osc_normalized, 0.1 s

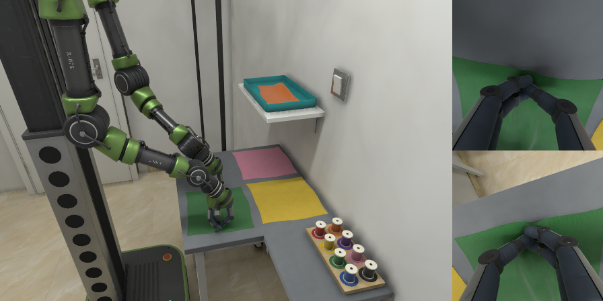R 392 -249 16, 0 0 -100, -98 20 0, 0, tips 0 0 142, 12 4 145, -12 4 145. L 398 -48 16, 1 0 -100, 100 -1 1, 0, tips 0 1 144, 12 -2 146, -12 -1 146. Base. Camera 263 -1042 777, 17 85 -50, 98 -21 -3

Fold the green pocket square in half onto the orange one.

[-0.002, 0.002, 0.019, 0.000, 0.000, 0.000, 1.00, 0.000, 0.000, 0.000, 0.000, 0.000, 0.000, 0.000, 0.000, 0.000, -0.002, 0.001, 0.018, 0.000, 0.000, 0.000, 1.00, 0.000, 0.000, 0.000, 0.000, 0.000, 0.000, 0.000, 0.000, 0.000, 0.000, 0.000, 0.000]
